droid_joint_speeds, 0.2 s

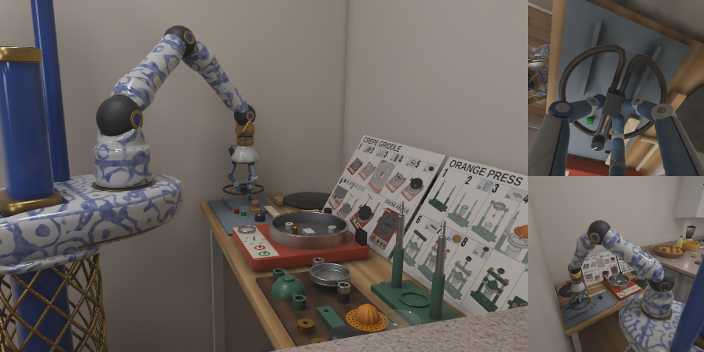R joints -31 48 -22 97 25 40 28, 535 123 81, 0 -1 -100, 85 -53 0, 22, tips 0 -24 146, 12 9 144, -13 12 145. Torso joints 577. Base. Camera -349 -1110 462, 60 77 -22, 79 -62 0

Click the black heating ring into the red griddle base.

[0.34, -0.25, -0.12, 0.39, 0.07, -0.11, -0.58, 0.95, 0.000, 0.019, -0.012, -0.015, -0.013, -0.012, 0.016, -0.012, -0.012, -0.003, 0.000, 0.000, 0.00]
